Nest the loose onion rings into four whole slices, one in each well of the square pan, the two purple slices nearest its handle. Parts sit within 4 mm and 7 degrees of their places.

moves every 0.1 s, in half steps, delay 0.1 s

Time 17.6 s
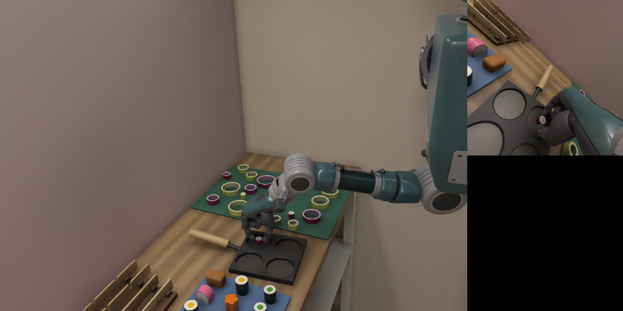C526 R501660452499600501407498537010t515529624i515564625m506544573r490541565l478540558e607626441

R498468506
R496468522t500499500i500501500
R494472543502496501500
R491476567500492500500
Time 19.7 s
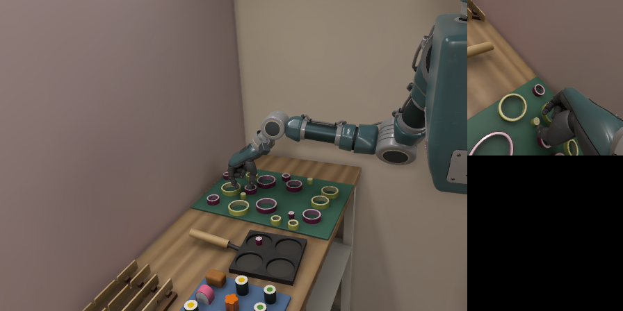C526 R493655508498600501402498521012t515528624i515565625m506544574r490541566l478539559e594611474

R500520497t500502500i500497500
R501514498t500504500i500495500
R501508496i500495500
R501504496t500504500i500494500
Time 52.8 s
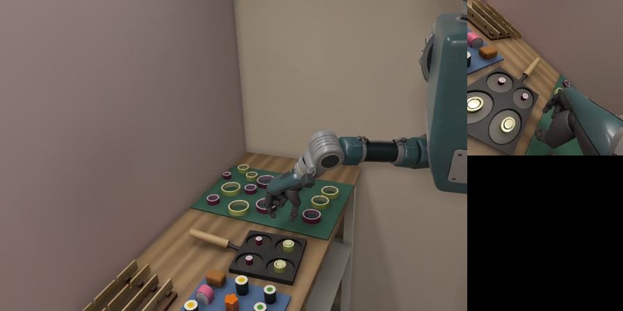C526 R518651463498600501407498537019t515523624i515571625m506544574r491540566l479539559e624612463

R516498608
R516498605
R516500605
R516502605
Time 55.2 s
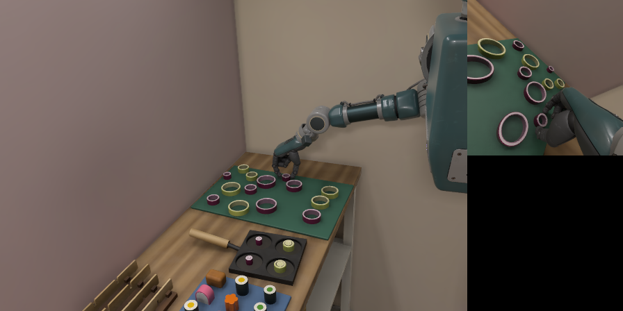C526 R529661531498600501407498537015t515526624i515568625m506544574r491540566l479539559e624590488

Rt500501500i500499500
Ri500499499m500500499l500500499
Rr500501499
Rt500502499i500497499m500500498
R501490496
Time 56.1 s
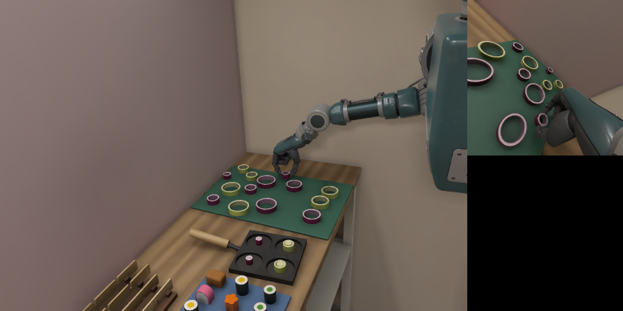C526 R529658531498600501407498537013t515527624i515567625m507544572r490541564l478539558e625588489

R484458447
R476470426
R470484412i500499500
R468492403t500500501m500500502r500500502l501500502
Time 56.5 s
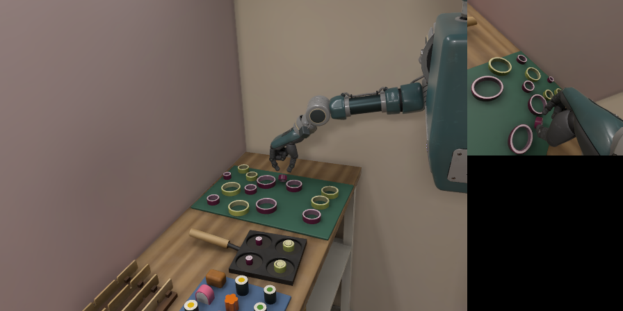C526 R525650521498600502407498537011t515529624i515566625m507544572r490540564l478539558e627587489

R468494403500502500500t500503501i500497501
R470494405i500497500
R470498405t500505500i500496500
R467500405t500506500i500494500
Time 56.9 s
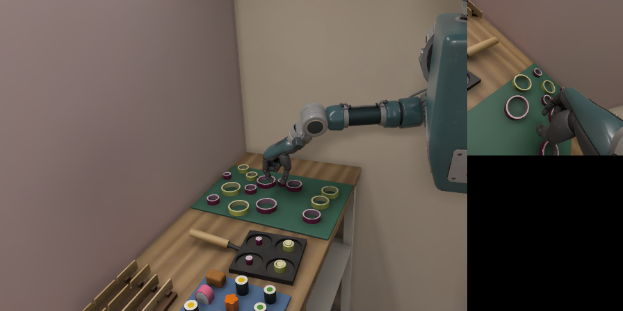C526 R518648500498600501407498538008t515530625i515564626m507544574r490540566l479539560e624596483

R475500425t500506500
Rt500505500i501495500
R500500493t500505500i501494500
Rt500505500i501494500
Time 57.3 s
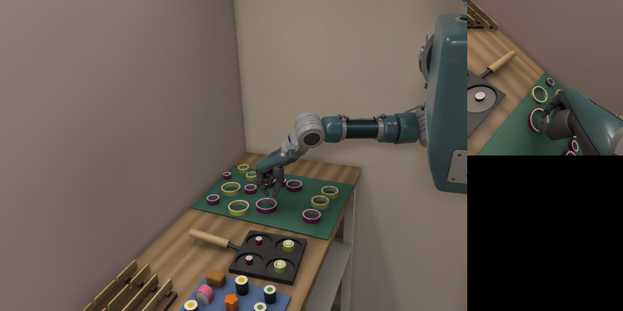C526 R513648485498600502407498538000t515537625i516558626m507544574r490540566l479539560e619604478

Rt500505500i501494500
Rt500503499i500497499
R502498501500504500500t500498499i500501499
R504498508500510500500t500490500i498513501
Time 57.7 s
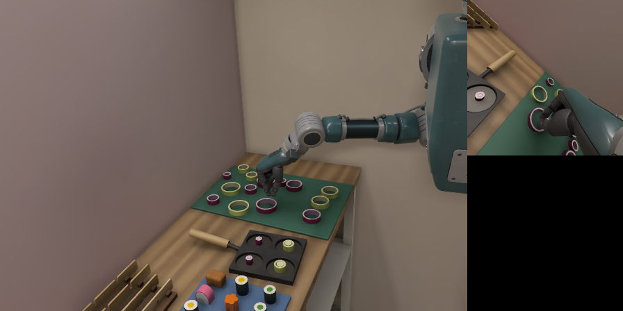C526 R513649486498600501407498538000t515540625i517552626m507544574r490540566l479539560e619604478

R508498516500518500500t500485499i498521501
R510498524502526501500t500485500i498519500
R510496527502532501500
R511496533500536500500i500504498
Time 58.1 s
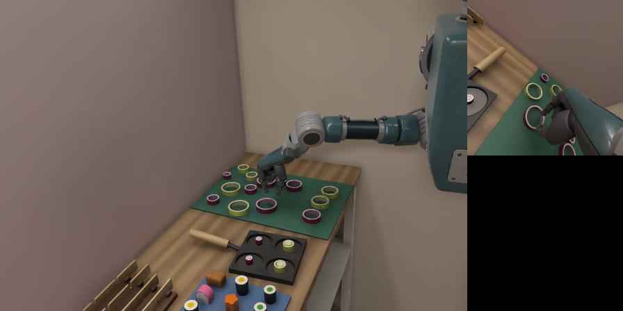C526 R514648489498600501413498549013t515527624i515567627m507544574r490540566l479539560e620606476

R512498535500538500500t500499500
R513500537501538498500
R514500535501538498500
R514500535502538501500
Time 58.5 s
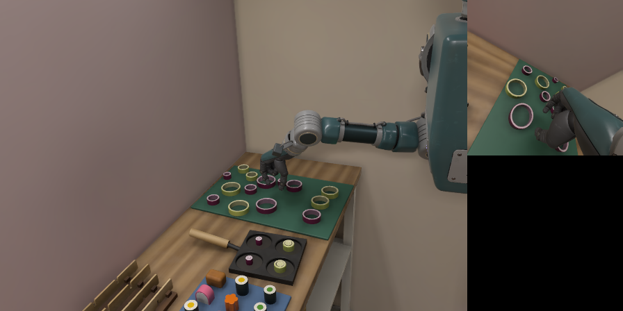C526 R516648497499600502430498571020t515523625i515571625m507544574r490540566l479539560e617610471

R512502535502538501500
R512504535500538500500
R512506535500538500500
R514508535501536498500
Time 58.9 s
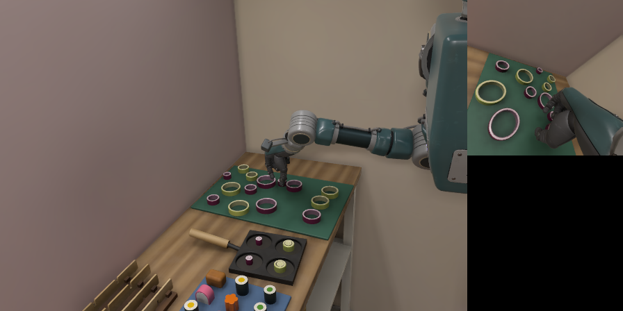C526 R519649506499600502453498588019t515523625i515571625m507544574r490540566l479539560e613614468

R514508535501536498500
R513508534500538500500
R513510534502538501500
R513512534503538500500e468504499
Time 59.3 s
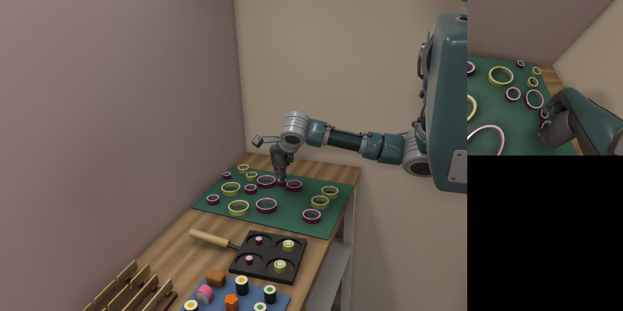C526 R522651514500600502480498598019t515523625i515571625m507544574r490540566l479539560e607616465

R512510531501534498500
R510508527500530500500
R508506520500522500500
R505504511500514500500
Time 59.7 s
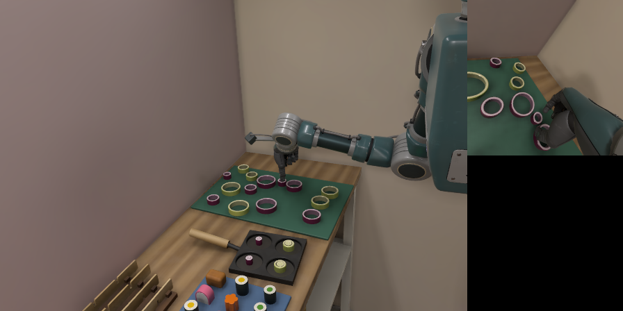C526 R524654521500600502506498600019t515523625i515571625m507544574r490540566l479539560e600617464

R502500504
hold
hold
R501500498
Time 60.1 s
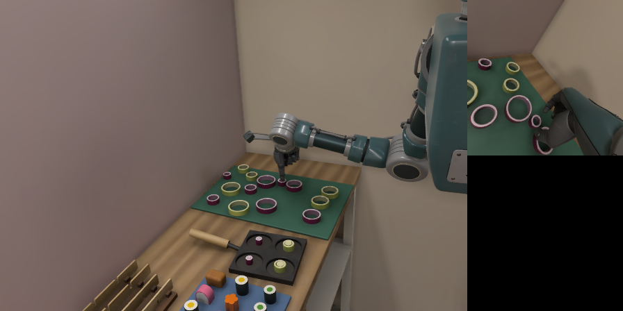C526 R524654523500600502512498599019t515523625i515571625m507544574r490540566l479539560e598617464

hold
R501510498
R500524500
R498528499
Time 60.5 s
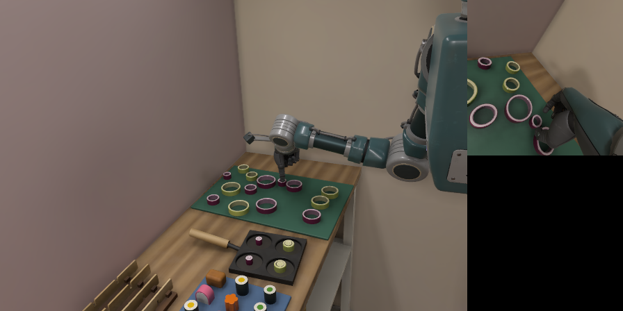C526 R525656524501600502512498599019t515523625i515571625m507544574r490540566l479539560e598617464

R498522499502502501500t500502500i500499500
R500514497t500506500i500496500
R501510498
Rt500505500i500496500
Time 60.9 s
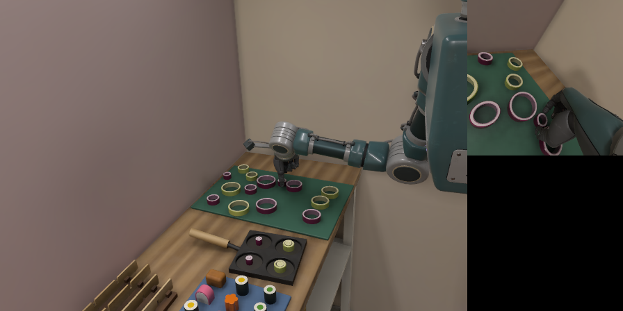C526 R524661524500600502513498599015t515526625i515569625m507544574r490540566l479539560e598618463

Rt500501500i500499500
Rm500500499r500500499l500500499
Rt500501499
Rt500502499i500498499m500500498r500500498
R501492498i500498500l500500499
R502482497
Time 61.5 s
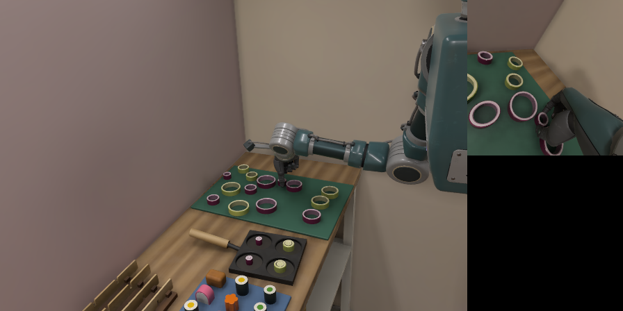C526 R524661524500600502513498599014t515527624i515568625m507544573r490540565l479539559e598618463

R500472493500498500500
R498464489500496500500
R494460478500490500500
R491462461501482498500
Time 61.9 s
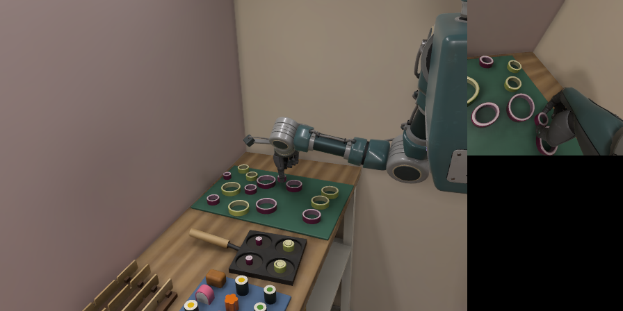C526 R524656523500600502511498599013t515528624i515568626m507544572r490540564l478539558e598618463

R485472442501472498500e522498501
R480484429500466500500e524500497
R478492425500464500500e523502495
R476492424498464499500i500498499e520502492
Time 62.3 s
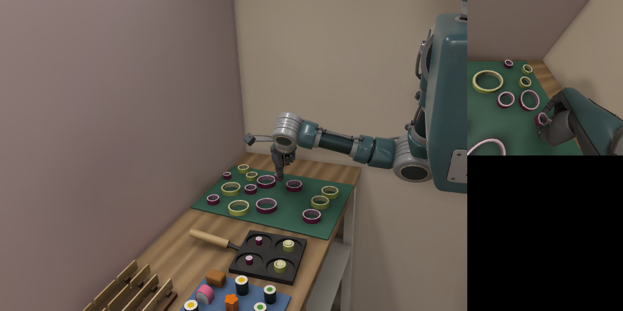C526 R520650512500600503492497600013t515528624i515568626m507544572r490540564l478539558e602618463

R476494424497464500500e518500496
R477496422499462502500
R479498423500462500500
R476498424500464500500
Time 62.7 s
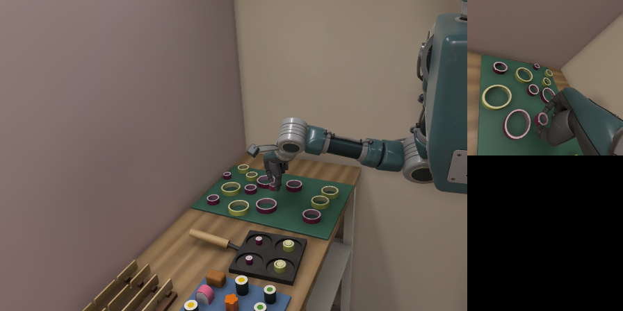C526 R515649495499600502465498594013t515528624i515568625m507544572r490540564l478539558e606618462

R476500424500464500500
R477500422500464500500
R479502423499464502500
R476504424499462502500
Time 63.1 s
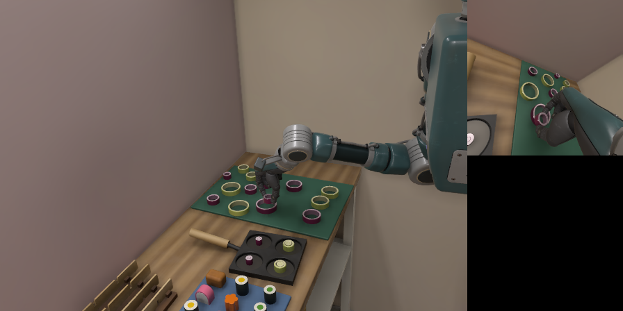C526 R510649479499600503441497580013t515528624i515568625m507544572r490540564l478539558e607619460

R476506424500462500500e495496507
R478506425500464500500
R480506432498468499500
R483506438497472500500
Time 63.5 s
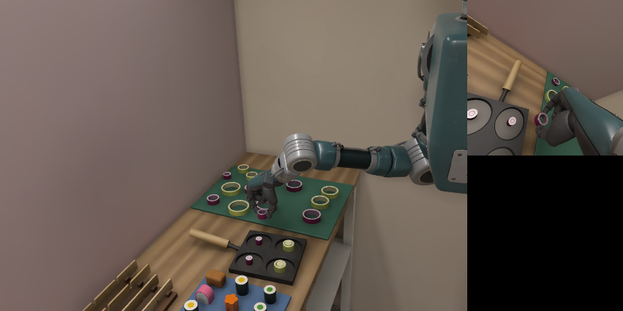C526 R505650463498600502421497561013t515528624i515568625m507544572r490540564l478539558e606619460

R487506453499478502500
R492504470500484500500
R497502483
hold
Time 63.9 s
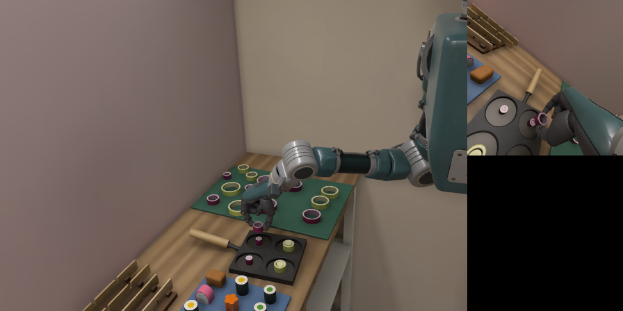C526 R502651452498600501411498546013t515528624i515568625m507544572r490540564l478539558e604619460

hold
hold
R501516498
R500530500
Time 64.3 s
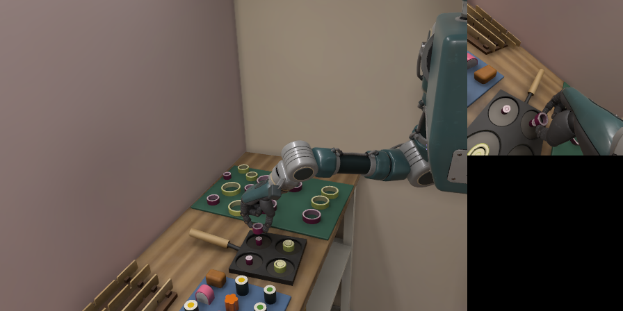C526 R502652452498600501411498546013t515528624i515568625m507544572r490540564l478539558e604619460

R501528498
R501522498
R501522498
R501524498
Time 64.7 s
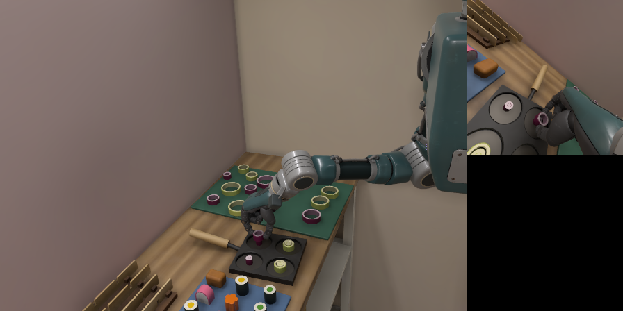C526 R502658452498600501411498546013t515528624i515568625m507544572r490540564l478539558e605620459

R501518498t500501500i500499500
R502508497t500499500i500501500
R502502497t500498500i500502500
hold
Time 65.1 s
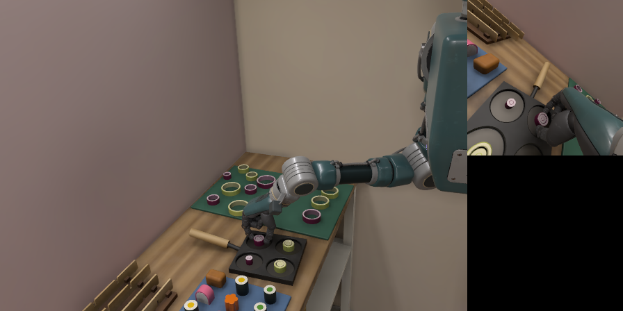C526 R502662452498600501411498546014t515527624i515568625m507544572r490540564l478539558e606620458

R500500497
Rt500498500m500500501r500500501l500500501
R501498498m500500502
R501488498r500500502
R500480500t500499500l501500501
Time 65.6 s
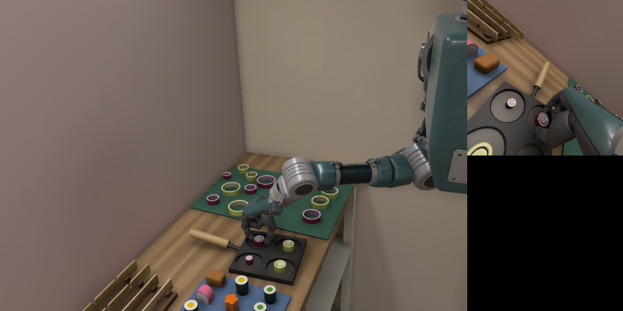C526 R502662452498600501411498546017t515525624i515570625m507544573r490540565l478539559e606620458

R498472503
R494466508t500496500i500503500
R485468524t500493500i500507500
R472474542e474486533
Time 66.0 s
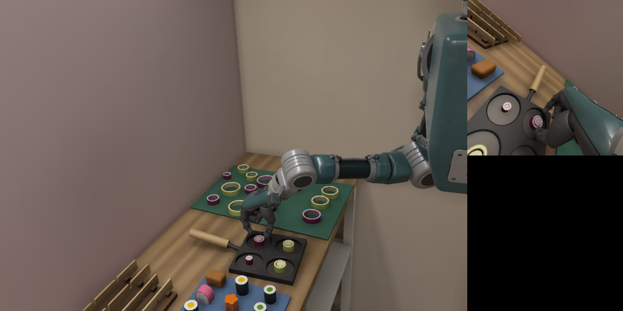C526 R501656453498600501411498546019t515524624i515570625m507544574r490540566l479539560e605620459

R460482562
R452486577
R451490583
R451492583
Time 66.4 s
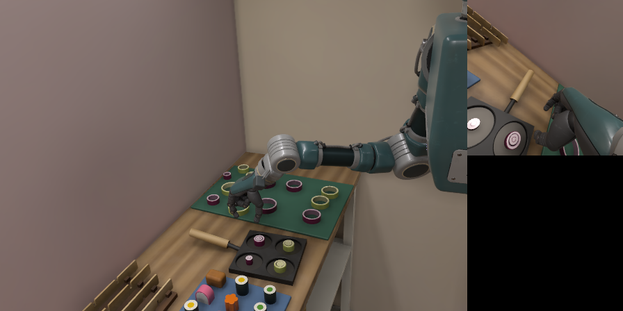C526 R493652466499600501411498546028t515518624i515577625m507544574r490540566l479539560e597616466

R450496580
R450500580
R449504582
R450506580
